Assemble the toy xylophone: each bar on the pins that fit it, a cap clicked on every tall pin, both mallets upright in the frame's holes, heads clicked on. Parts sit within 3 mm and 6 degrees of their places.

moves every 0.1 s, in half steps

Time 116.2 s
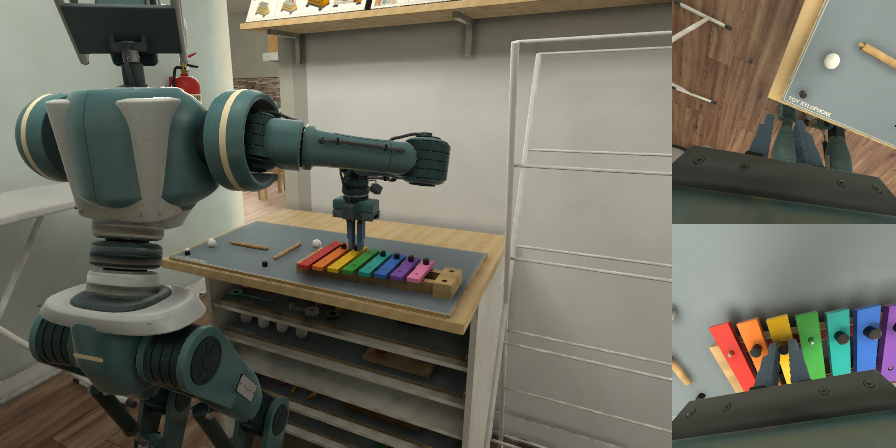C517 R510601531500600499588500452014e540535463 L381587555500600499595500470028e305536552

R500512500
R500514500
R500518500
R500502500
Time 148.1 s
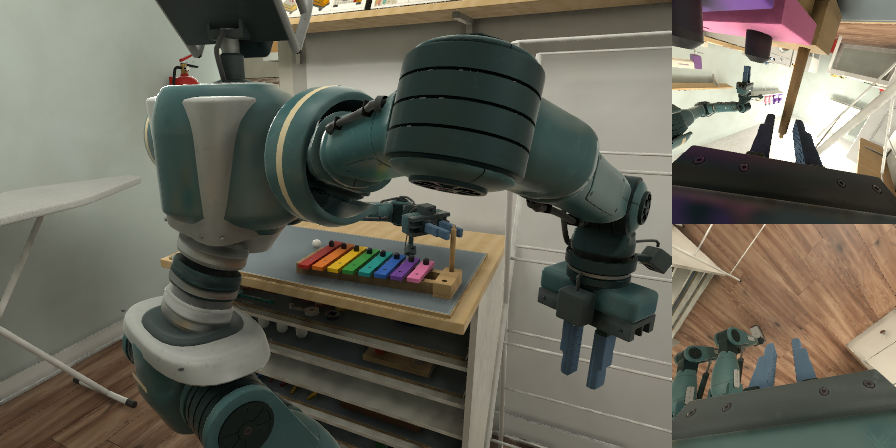C517 R573587371500600500550500414023e520506325 L564582495543500410590501543026e468570528

L500452500
L497444503502496501500
L484458512507484504500
L471478523510472508500
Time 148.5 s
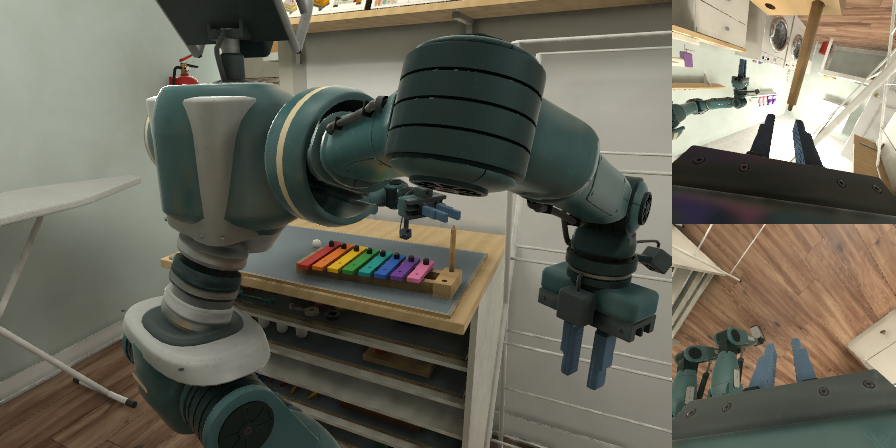C517 R573587371500600500550500414023e520506325 L562573496550505414586502551026e462570533

L456494533513458511500
L449504538515450513500
L449506537515454513500
L454506533511458512500
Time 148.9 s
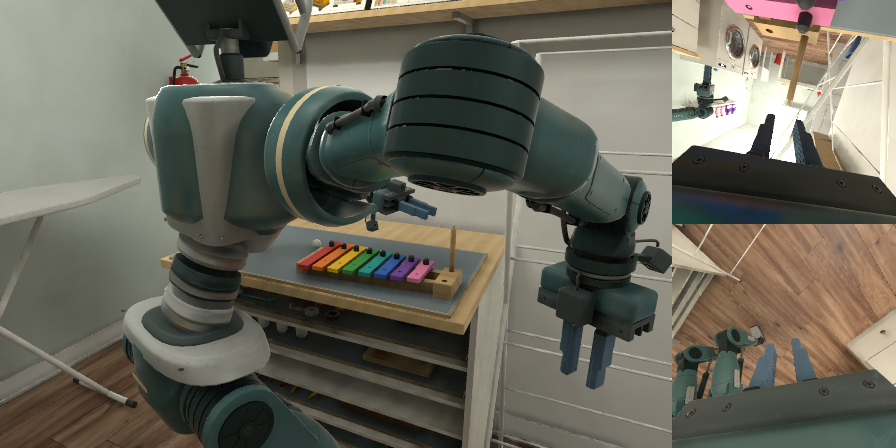C517 R573587371500600500550500414023e520506325 L552574505576520438563502577026e437570544

L457506535509458512500e422436553
L458506532509462512500e438422551
L463504527505468511500e453450527
L468506522503472512500e459496501
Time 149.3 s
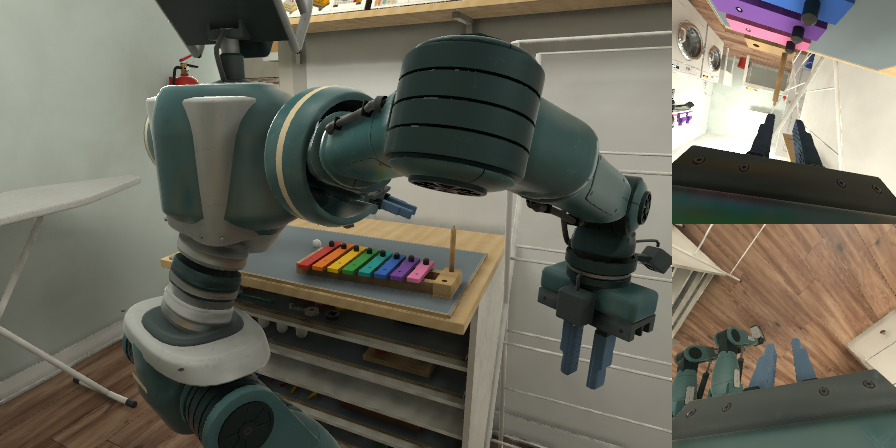C517 R573587371500600500550500414023e520506325 L543575512587531462540501592026e423557553

L470508521503472512500e463532482
L469508526505472511500e465546471
L457512535506462517500e458556461
L436516550505444523500e455554455
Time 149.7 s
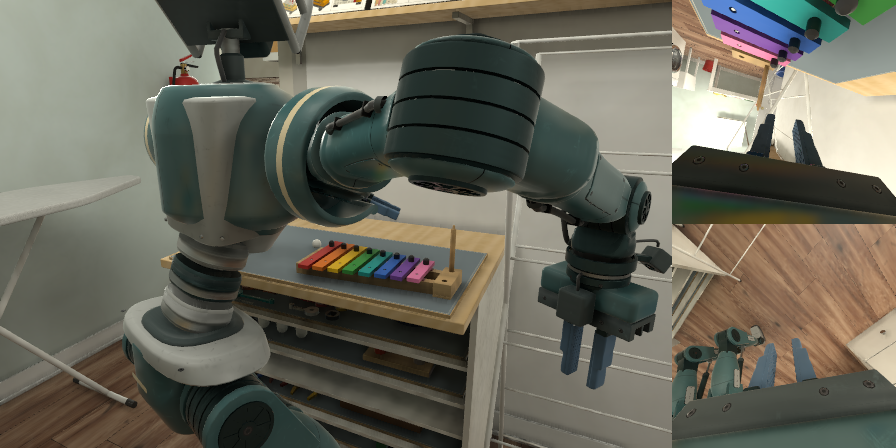C517 R573587371500600500550500414023e520506325 L534577518590542487514501599026e414566548

L420518562502432528500
L415518565498428527500
L418520560494430526500
L420520552492436527500e500488508
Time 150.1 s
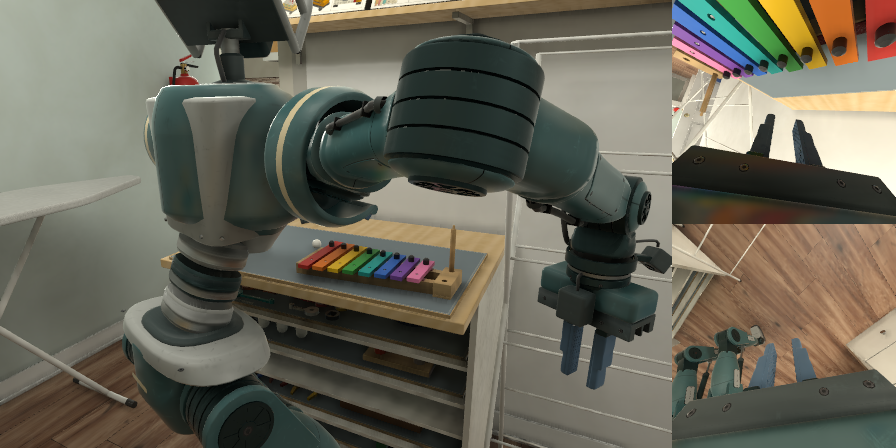C517 R573587371500600500550500414023e520506325 L515581531575559529463502593026e407573540

L421520547489438525500e508450541
L416520552487434524500e508458535
L408522554483430524500e505488513
L405524549476430522500e497478513
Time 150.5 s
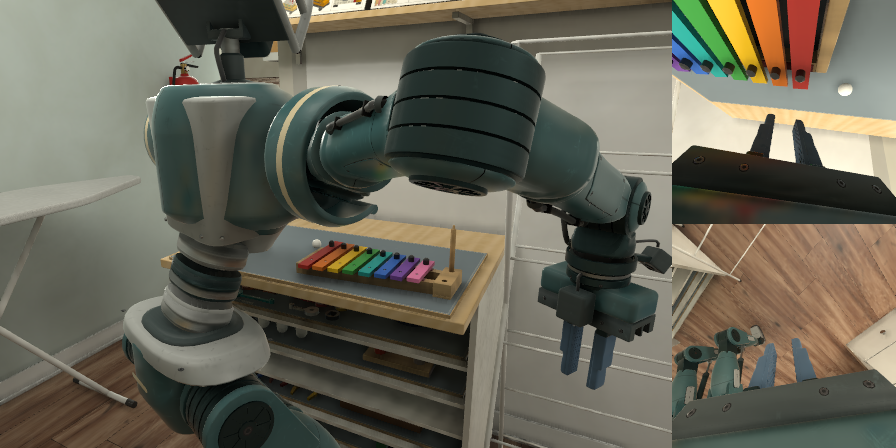C517 R573587371500600500550500414023e520506325 L496585542544574551423501564026e408566546

L406524547475432518500e487452526
L404524547473430517500e477432532
L403524543470428513500e467430524
L407522540471430509500e455446508
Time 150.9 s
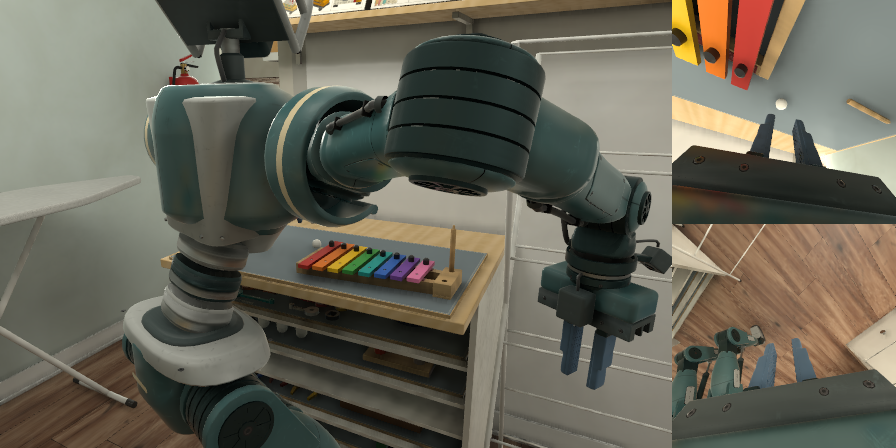C517 R573587371500600500550500414023e520506325 L475590552508587548401501515026e402553551

L409522540470430505500e444454497
L412522537471432501500
L414522536472430496500
L418522536473432490500
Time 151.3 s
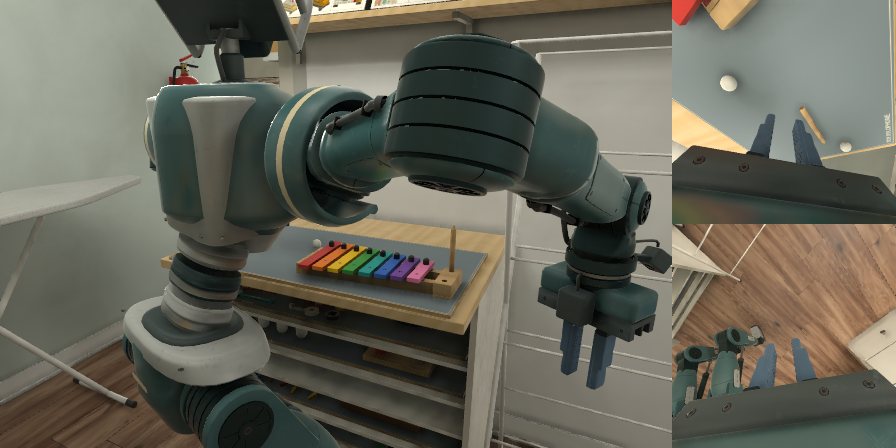C517 R573587371500600500550500414023e520506325 L456595560489596527407500463026e388542549

L418522536473432488500
L422522535476432485500
L428522535479434482500
L439522531484444483500
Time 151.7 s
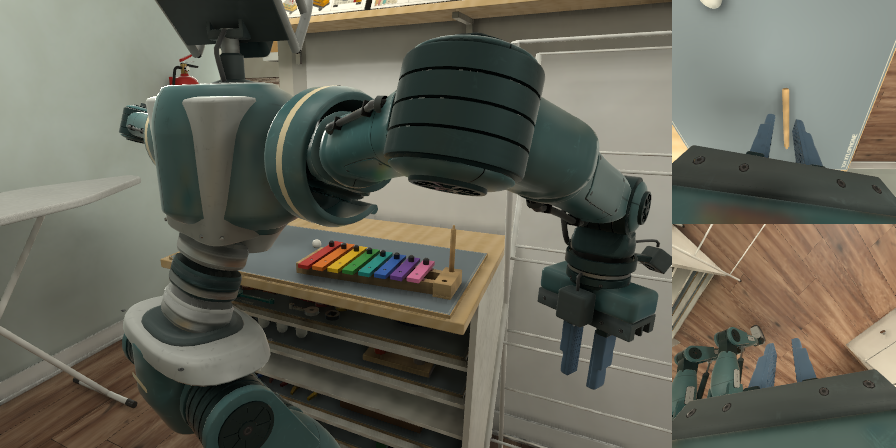C517 R573587371500600500550500414023e520506325 L439600567493600505437499422026e376521543

L453520525488456484500
L469518517493472489500
L484512510497484495500
L495506503
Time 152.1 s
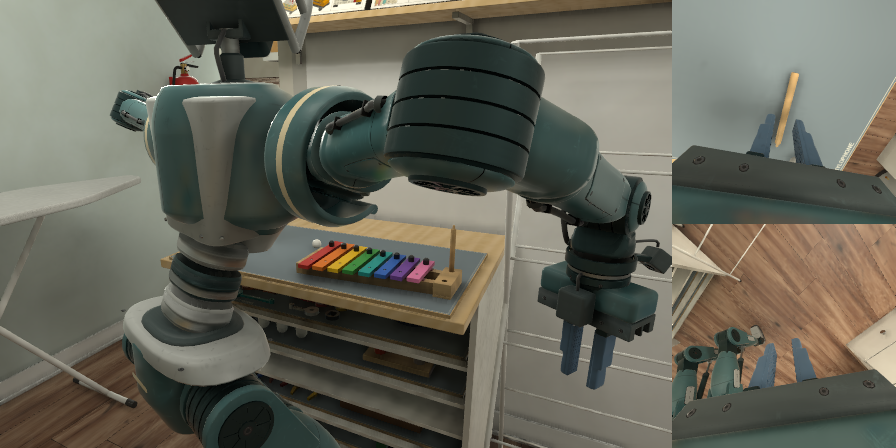C517 R573587371500600500550500414023e520506325 L433603571500600499453499412026e373512540

hold
L500500500500500500500
L500500500
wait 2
L493504504
L481510508
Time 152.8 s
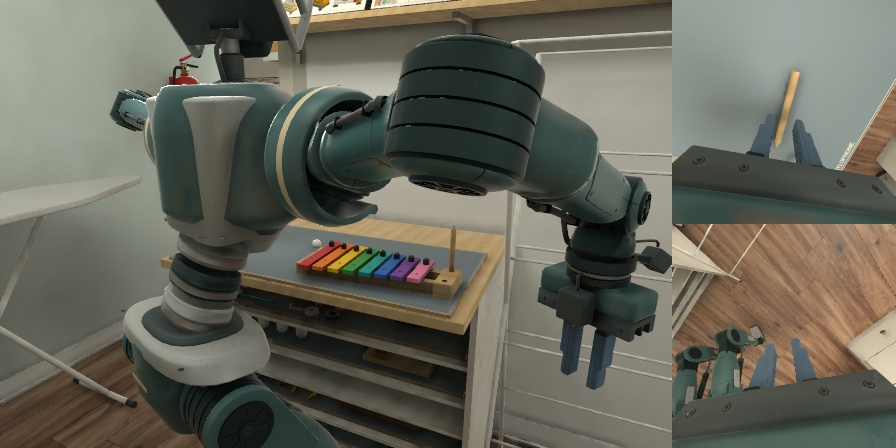C517 R573587371500600500550500414023e520506325 L432604571500600499453499411026e373512540

L467520516
L456528521501500498500
L459532520
L472532513
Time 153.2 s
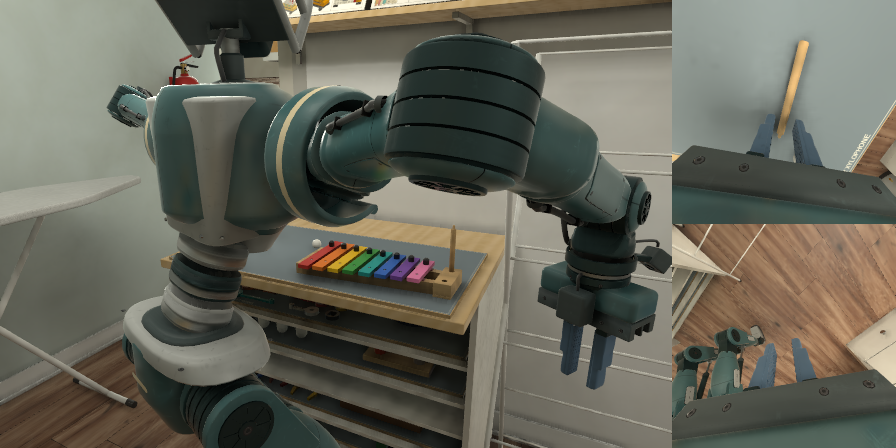C517 R573587371500600500550500414023e520506325 L423609575501600500453500411026e373510539

L487530505
L495524503500500500474
L500512500
hold
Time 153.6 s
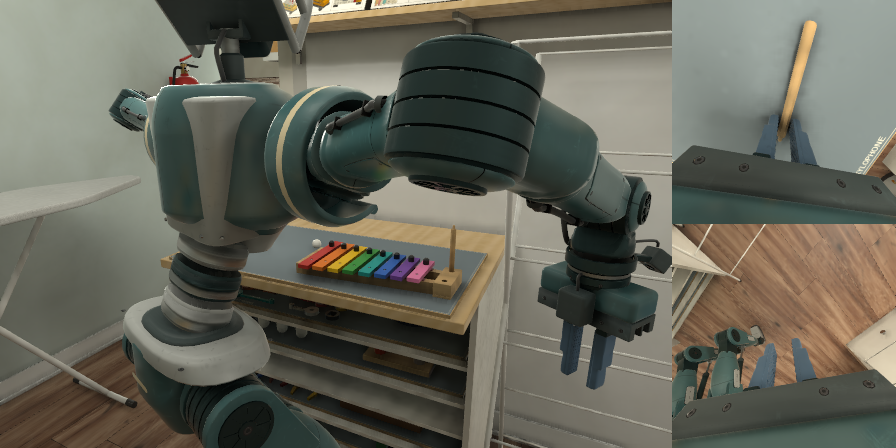C517 R573587371500600500550500414023e520506325 L422615575501600500453500411013e373512540

hold
hold
L500488500
L505476497
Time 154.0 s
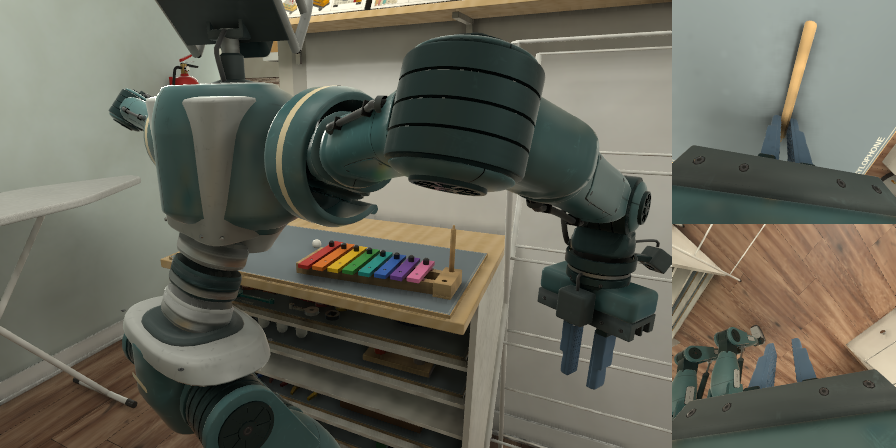C517 R573587371500600500550500414023e520506325 L422614575501600500453500411010e373511540

L523460484500506500500
L542452470500514502500
L564448456500532502500
L576452447500552500500
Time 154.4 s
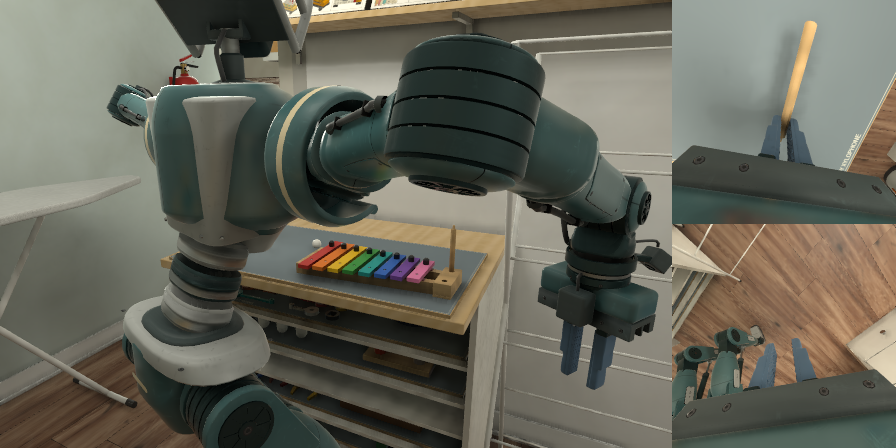C517 R573587371500600500550500414023e520506325 L431604570500600500443500418010e373509539

L576460447498568500500
L567468454498574500500
L560474459500576500500
L557478462500578500500
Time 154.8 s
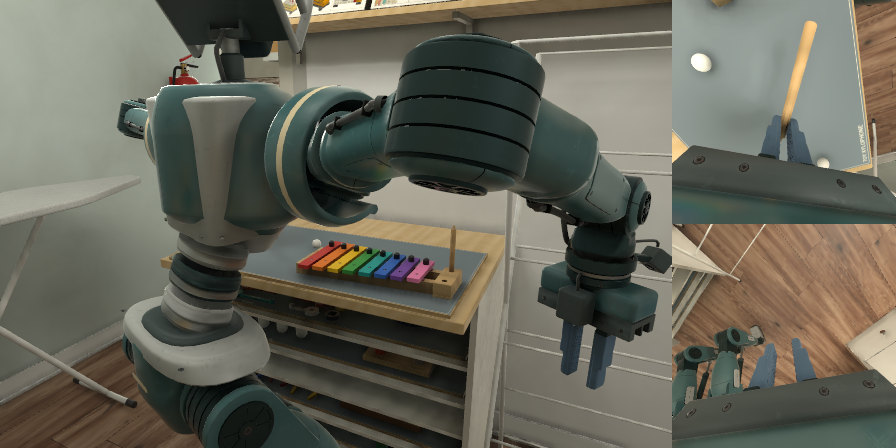C517 R573587371500600500550500414023e520506325 L446596559500600500408500460010e375519543

L551480465500578502500
L548482468500576500500
L544484469500574500500
L542486470500574500500
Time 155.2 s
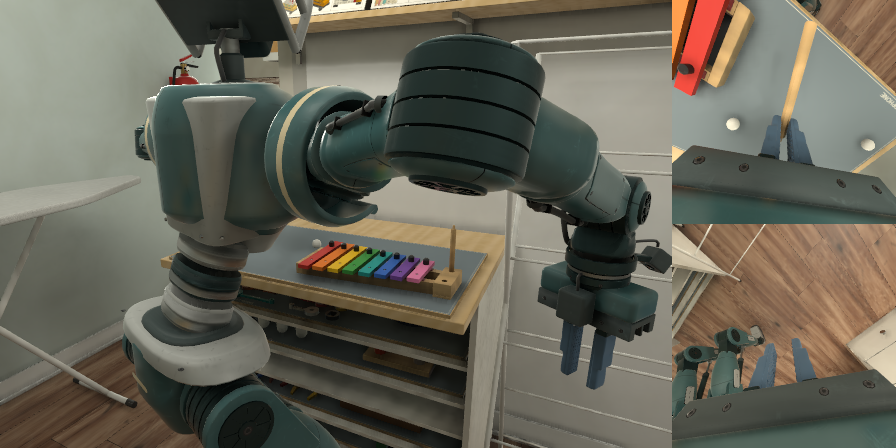C517 R573587371500600500550500414023e520506325 L457591552500600499402500517010e382534547

L545486471502576500500
L543486474502576500500
L543486474504574499500
L543488474505572495500
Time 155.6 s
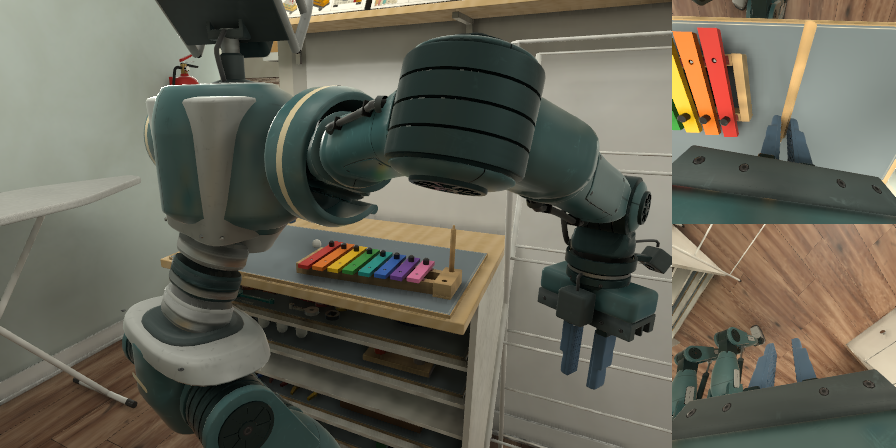C517 R573587371500600500550500414023e520506325 L467588546501600501427500568010e392545550

L545488471506574490500
L545486471506574488500
L547486471505574486500
L549488470504572483500
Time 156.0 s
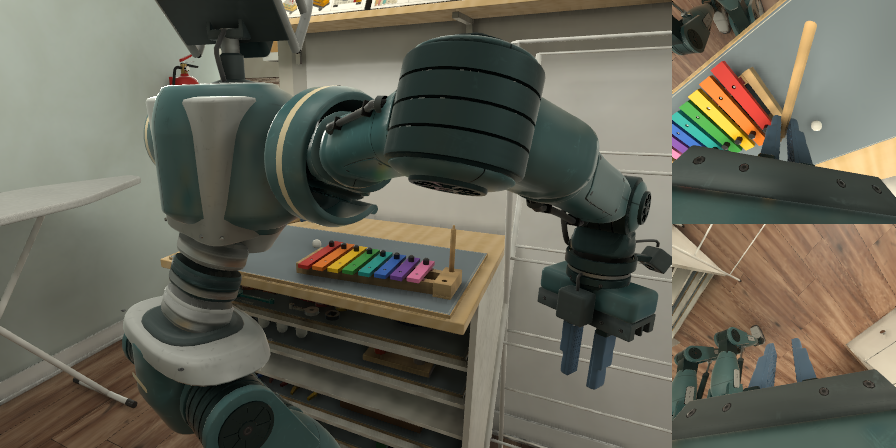C517 R573587371500600500550500414023e520506325 L477585540510599502476500597010e400549552

L548488468501572479500
L550486466497572478500
L551486463495572477500
L553486463492570473500
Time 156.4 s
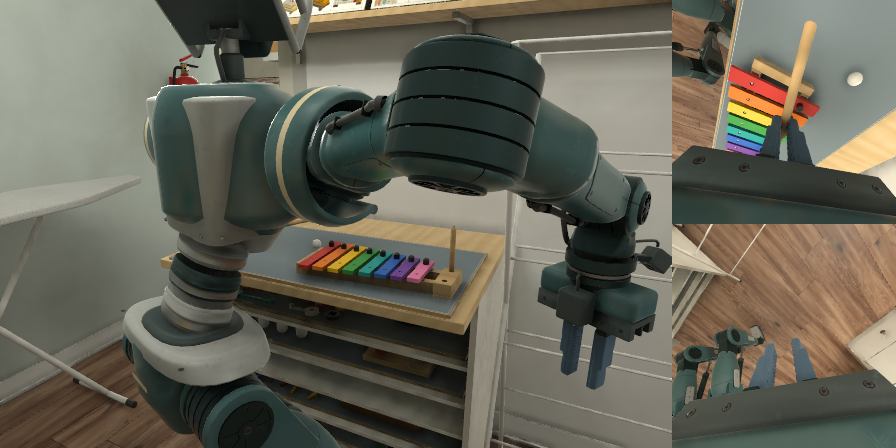C517 R573587371500600500550500414023e520506325 L489582532526596491530501595010e404552553

L553484461485568473500
L554484457481566472500
L559482451474564469500
L562480447468558470500
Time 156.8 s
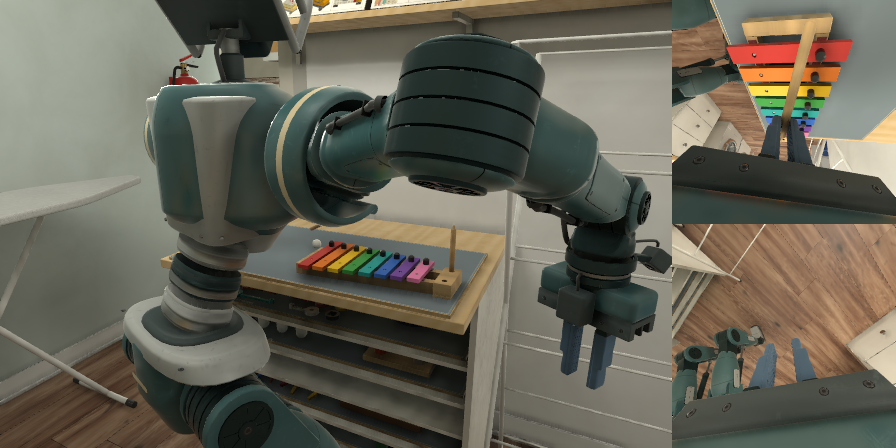C517 R573587371500600500550500414023e520506325 L501579522535586462573501568010e411557552

L568478441460550470500
L578474437452542468500
L590472430443524468500
L602470425437508469500
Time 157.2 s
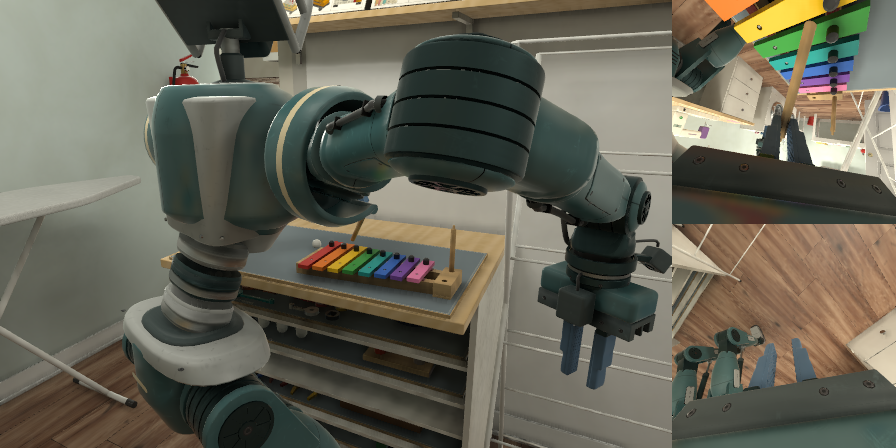C517 R573587371500600500550500414023e520506325 L518573508535556425590501543010e428568547

L606472426440500471500
L610478427442498472500
L609488429452498478500
L603500433463498484500
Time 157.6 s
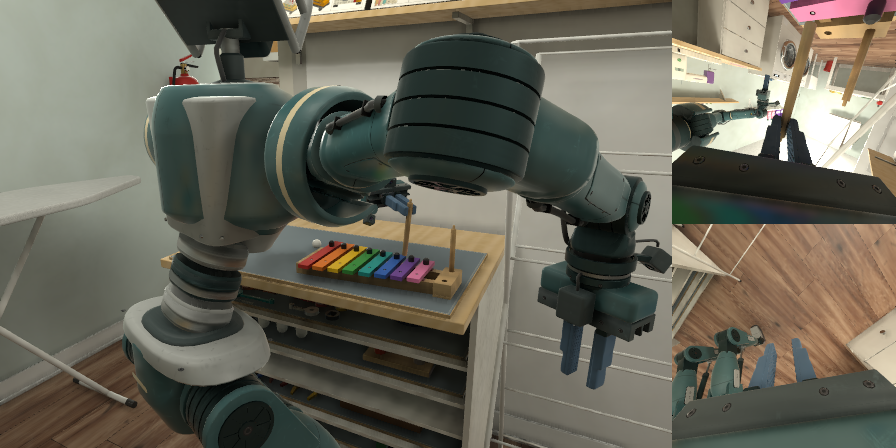C517 R573587371500600500550500414023e520506325 L542568492542512410591501542010e447580532

L585516443479498488500
L566530456488498494500
L538532477
L516528490
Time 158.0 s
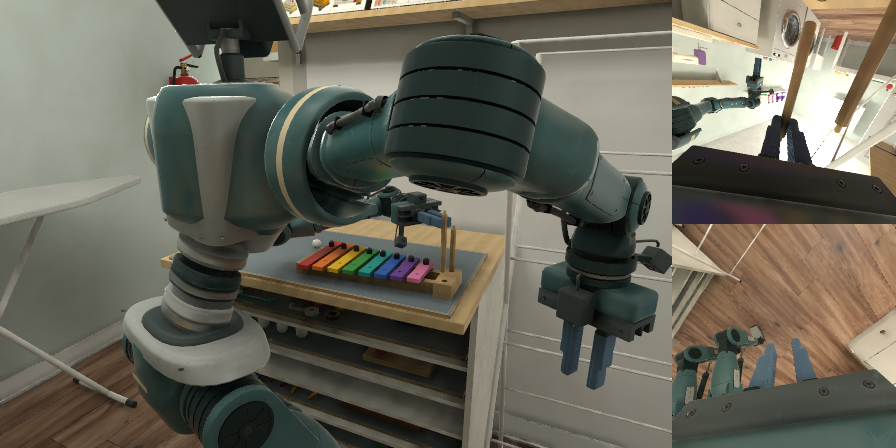C517 R573587371500600500550500414023e520506325 L557573482543499410590501543010e459582521

L504518499
L500506500
hold
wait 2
L500502500
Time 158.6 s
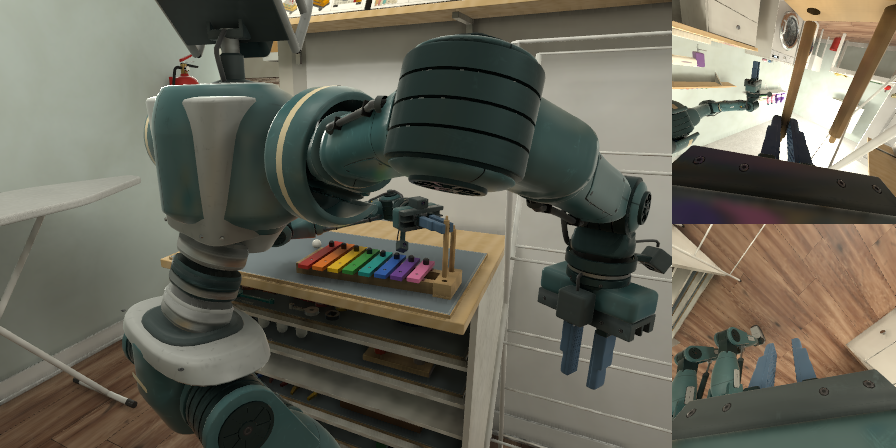C517 R573587371500600500550500414023e520506325 L557575482543500410590501543010e459582521

L501508498502500501500
L503512497
L502510500500500502500
L500510500
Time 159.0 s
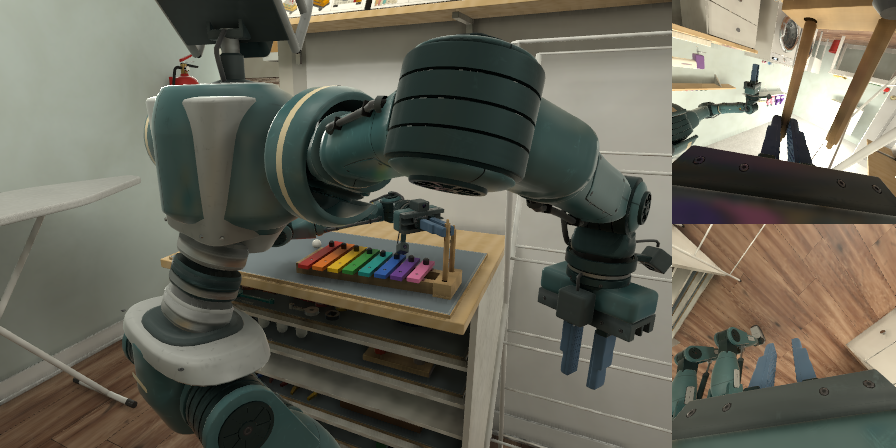C517 R573587371500600500550500414023e520506325 L558577482543501410590501543010e460582521

L500512500
L500512500
L500512500
L500512500
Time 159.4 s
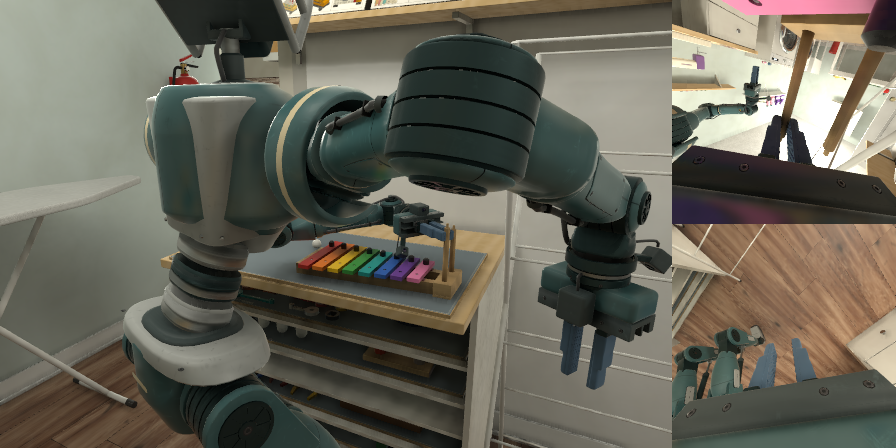C517 R573587371500600500550500414023e520506325 L557580482543501410590502543010e459582520

L500512500
L500510500
L500510500
L500512500
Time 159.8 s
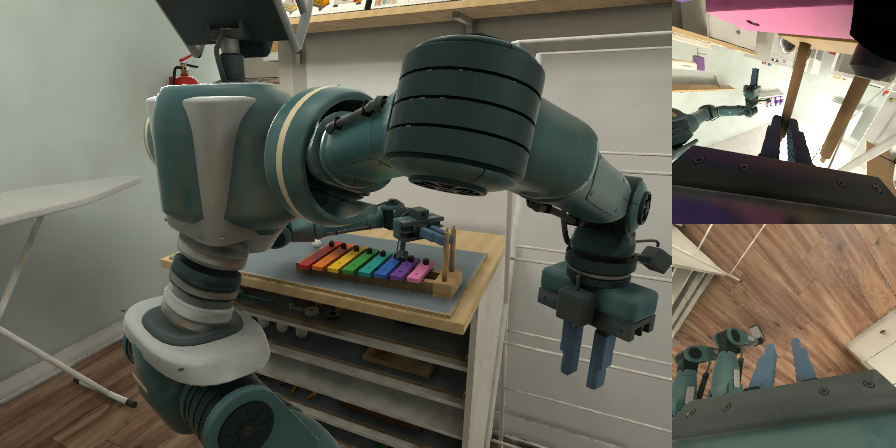C517 R573587371500600500550500414023e520506325 L557582482543501410590502543010e459583520

L500512500
L500512500
L500512500
L500512500
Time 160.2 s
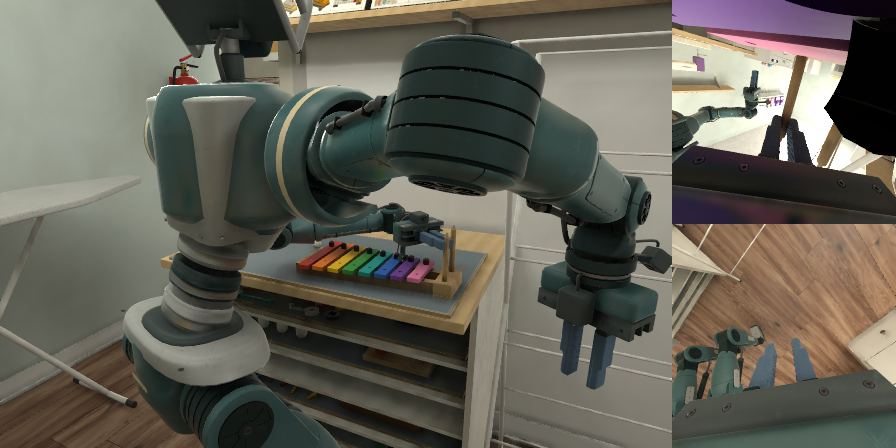C517 R573587371500600500550500414023e520506325 L557584481543501410590502543010e460583519

L500500500
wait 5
L500500500500500500516
hold
hold
hold
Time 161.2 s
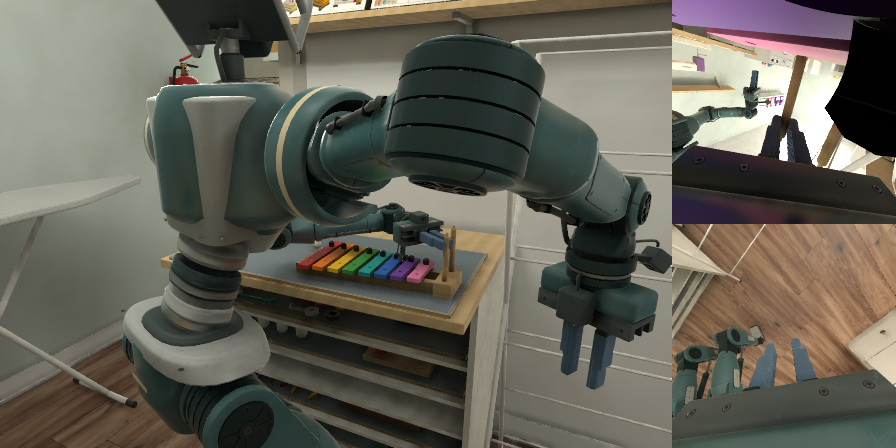C517 R573587371500600500550500414023e520506325 L557584481543501410590502543010e459583519

hold
hold
hold
L500500502
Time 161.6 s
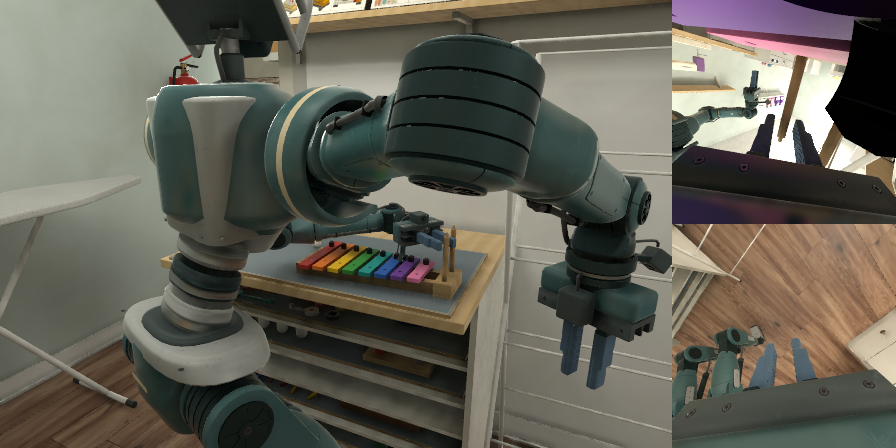C517 R573587371500600500550500414023e520506325 L557584481543501410590502543026e459583519

hold
L500492500
L500480498
L500462500
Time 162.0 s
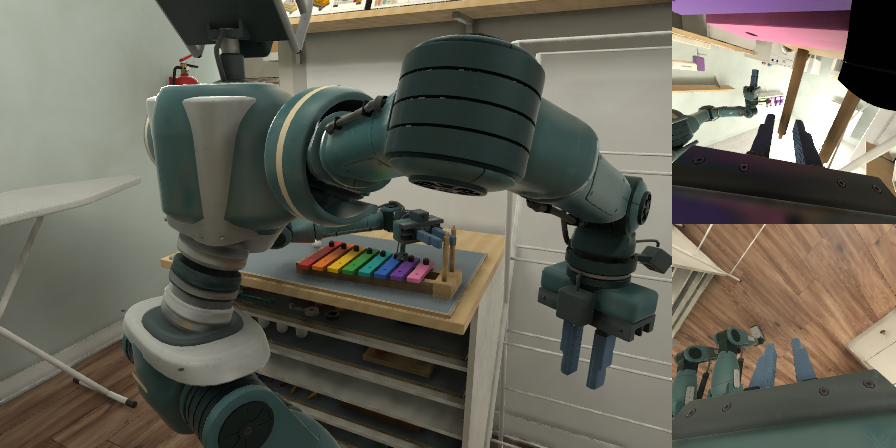C517 R573587371500600500550500414023e520506325 L557582482543501410590502543026e459583520

L498444500500500500516
L490448509505502503500
L477468524514504505500
L459492544523504509500
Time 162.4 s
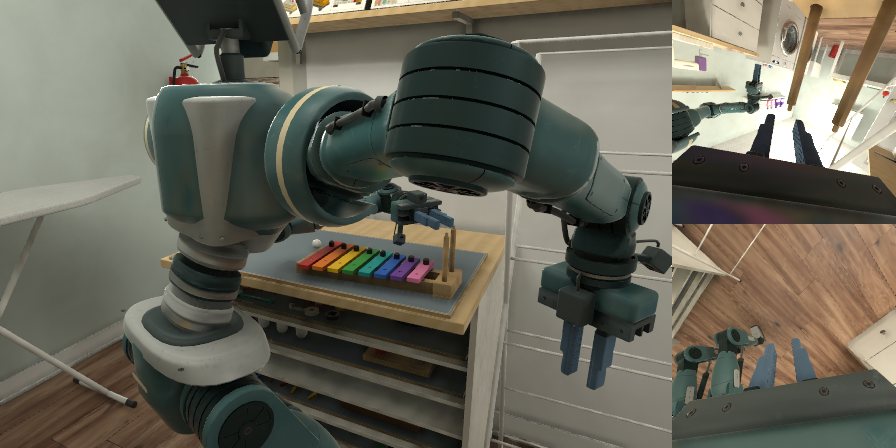C517 R573587371500600500550500414023e520506325 L555573484542506409591501542026e458580525

L439508564532506515500
L426520579541508517500
L418528591545510518500
L415534594547510518500
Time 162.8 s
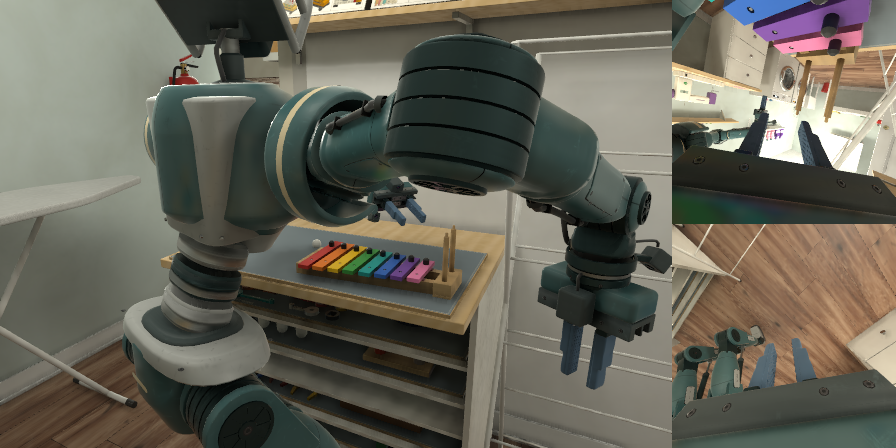C517 R573587371500600500550500414023e520506325 L540576501534537414593501537042e447572540

L414536598550510519500
L412538599550510519500
L411540601551510517500
L413540600551510515500
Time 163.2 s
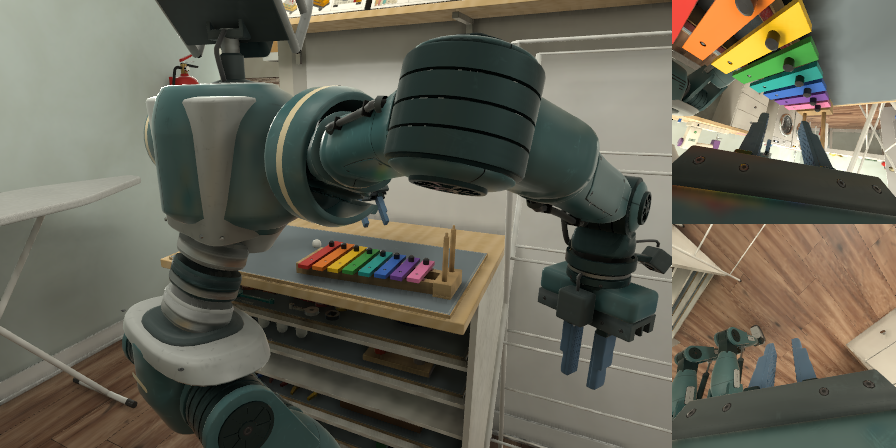C517 R573587371500600500550500414023e520506325 L520585522522570432595501531042e435562550

L415540604551510515500
L417540602549508515500
L415540602550508513500
L418540599548510513500
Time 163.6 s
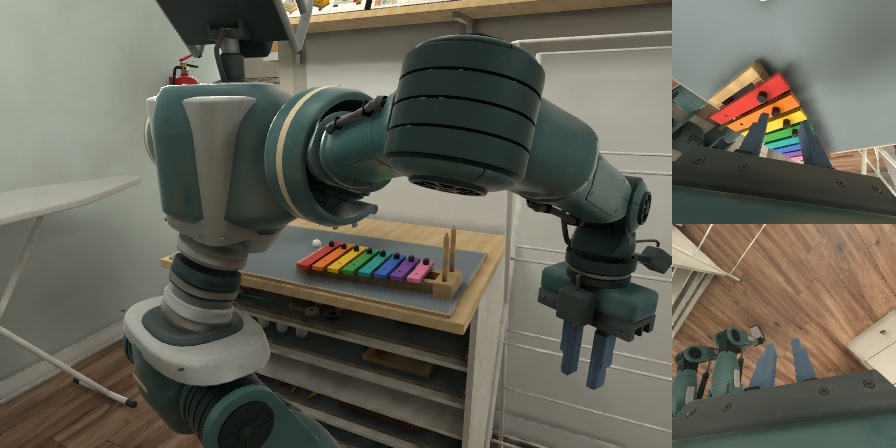C517 R573587371500600500550500414023e520506325 L501594545509592462597500525042e422554555

L420542599548510513500
L432538586543506508500
L444534568534506506500
L462526548524504505500
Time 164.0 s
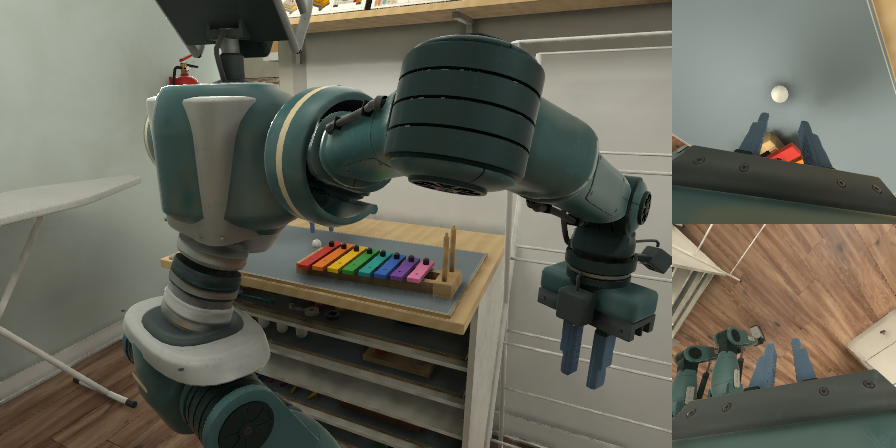C517 R573587371500600500550500414023e520506325 L486602564501600493598501519042e411549555

L478522528513502503500
L489514513507500503500
L497504503502500501500
hold
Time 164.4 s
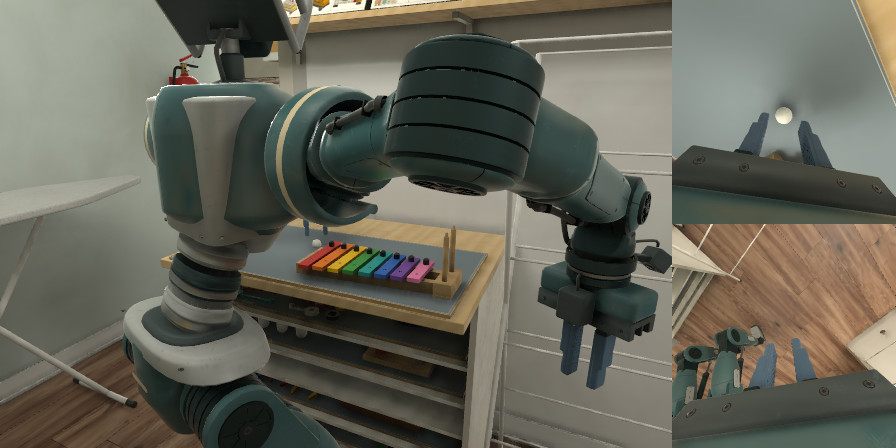C517 R573587371500600500550500414023e520506325 L483605567499600499598501518042e408549555

hold
hold
L500508498
L501518498500498500500
L501530498
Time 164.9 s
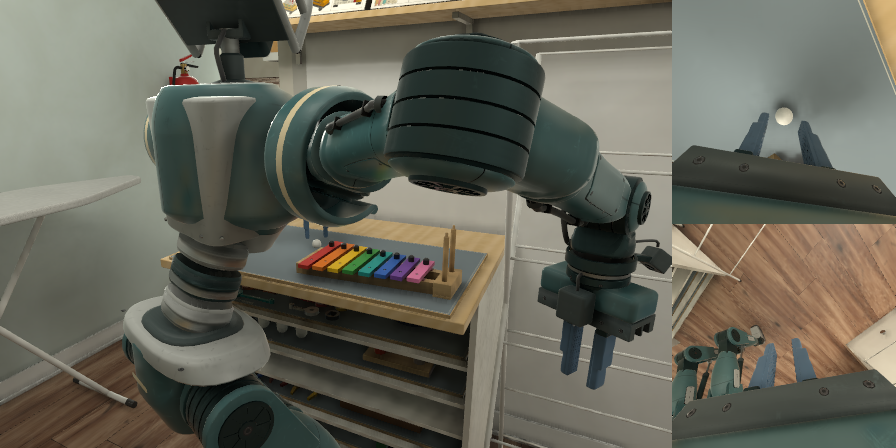C517 R573587371500600500550500414023e520506325 L483608567499600499598501519042e408550555

L500536500
L500532500
L500522500500500498474
L500512500
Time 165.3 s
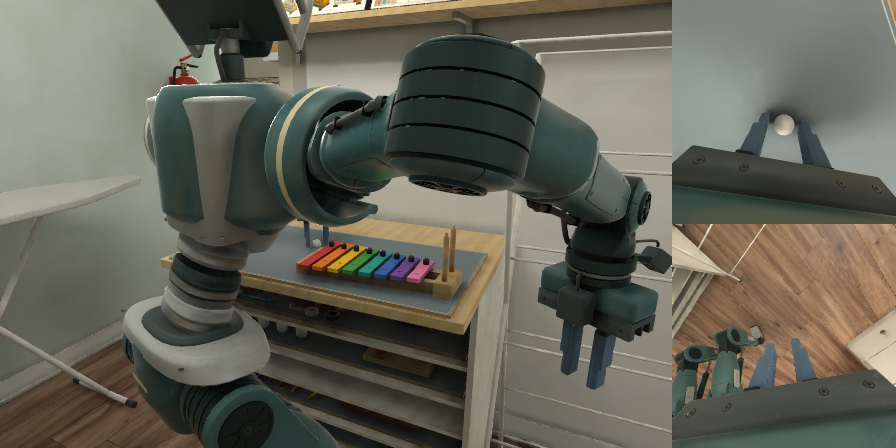C517 R573587371500600500550500414023e520506325 L482614567499600499598501519036e409552554

hold
hold
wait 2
L500498500
L500488500
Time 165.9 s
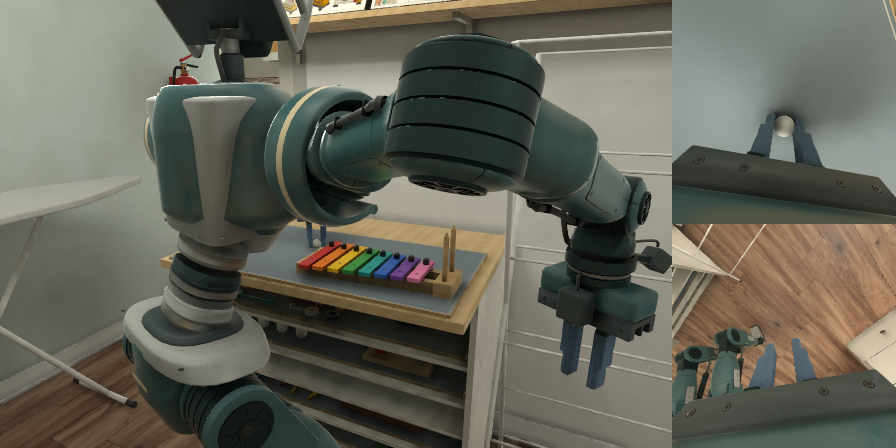C517 R573587371500600500550500414023e520506325 L483614567500600499598501519026e409552554

L503476497
L517460486
L532448470
L554444450
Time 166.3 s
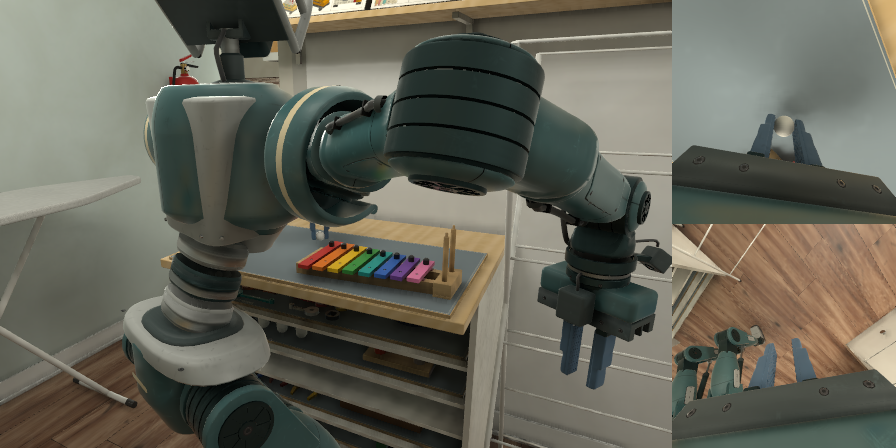C517 R573587371500600500550500414023e520506325 L487606564500600499598500519026e411551555

L572446438
L582450430e592516499
L585454425e596502498
L587458422e598478500
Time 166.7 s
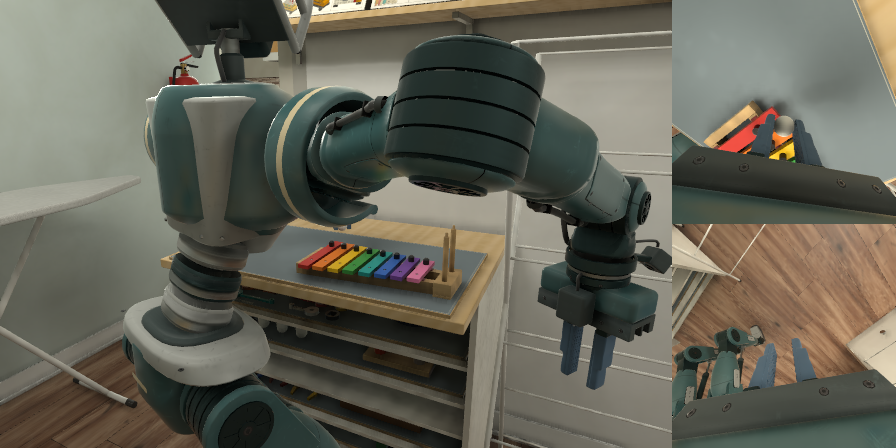C517 R573587371500600500550500414023e520506325 L504594549499600499598501519026e430552555

L587460424e598462498
L589462422e601456491
L589464424e602460480
L589466424e604460470
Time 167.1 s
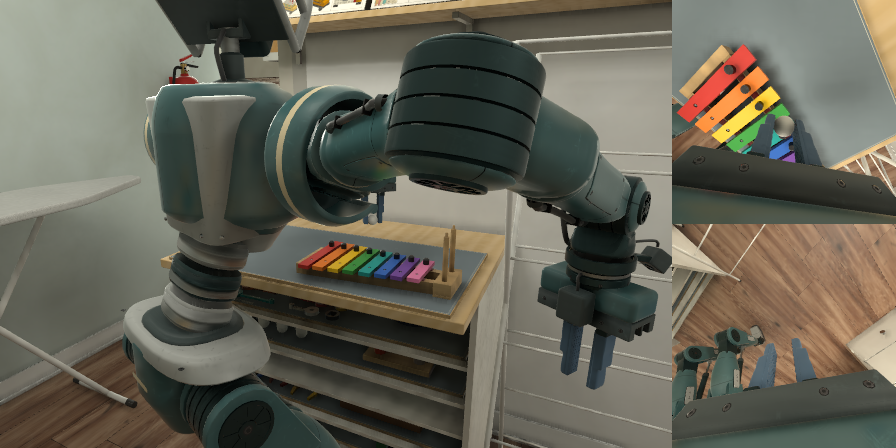C517 R573587371500600500550500414023e520506325 L524586532499600500598501519026e452543553

L589468424e598464461
L591468421
L591470421
L589472424
